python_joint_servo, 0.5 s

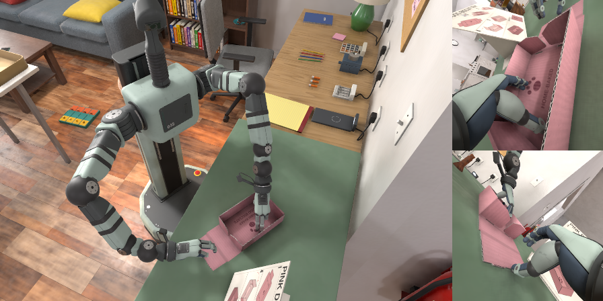R joints 103 51 22 86 -47 -18 -82, 562 -222 32, 39 50 -77, 46 62 64, 47, tips 10 8 104, 19 68 105, 6 68 106, -8 34 55. L joints 119 -2 19 86 -5 -1 -33, 582 12 11, 4 -2 -100, -75 66 -4, 81, tips 12 12 103, 20 -89 104, 5 -88 105, -8 -34 55. Torso joints 624. Base. Camera 910 -441 1043, -49 43 -76, 67 74 0
right.servo_j([1.803, 0.883, 0.378, 1.503, -0.821, -0.315, -1.436])
right.gripper.move(0.047)
right.move_thumb(0.010, 0.008, 0.104)
right.move_index(0.019, 0.068, 0.105)
right.move_middle(0.006, 0.068, 0.106)
right.move_ring(-0.008, 0.034, 0.055)
left.servo_j([2.085, -0.031, 0.339, 1.508, -0.086, -0.011, -0.582])
left.gripper.move(0.081)
left.move_thumb(0.012, 0.012, 0.103)
left.move_index(0.020, -0.089, 0.104)
left.move_middle(0.005, -0.088, 0.105)
left.move_ring(-0.008, -0.034, 0.055)
torso.move(0.624)
base.move(0.000, 0.000, 0.000)

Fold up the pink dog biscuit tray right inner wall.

right.servo_j([1.846, 0.874, 0.375, 1.534, -0.797, -0.300, -1.423])
right.gripper.move(0.036)
right.move_thumb(0.020, 0.015, 0.104)
right.move_index(0.019, 0.067, 0.105)
right.move_ring(-0.008, 0.034, 0.056)
left.servo_j([2.045, -0.042, 0.332, 1.472, -0.077, -0.046, -0.579])
left.gripper.move(0.073)
left.move_thumb(0.015, 0.004, 0.105)
left.move_middle(0.004, -0.094, 0.106)
left.move_ring(-0.008, -0.034, 0.056)
torso.move(0.623)
